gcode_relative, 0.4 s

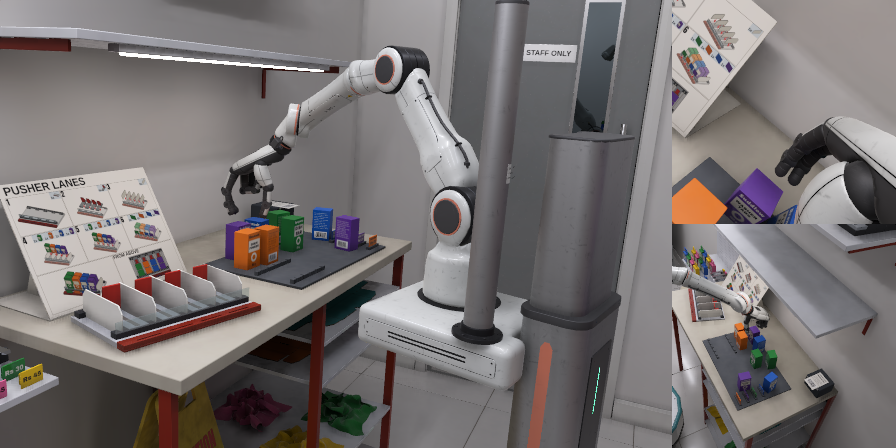R 772 -72 148, -1 2 -100, 94 34 0, 72, tips 21 20 177, 34 113 178, 9 114 178, -14 57 94, -31 55 85. Base. Camera -509 1142 513, 61 -76 -22, -78 -63 5

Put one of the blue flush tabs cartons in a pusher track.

G91 G1 X17.6 Y-50.0 Z-5.6 A-0.1 B0.1 C-5.4 S72.1
